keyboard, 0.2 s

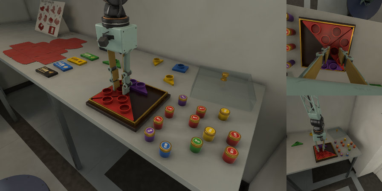R -88 355 575, 0 100 0, -81 0 58, 40. Base. Camera 1236, 1 57 82, 100 -1 0

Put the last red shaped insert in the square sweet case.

> f3 x8
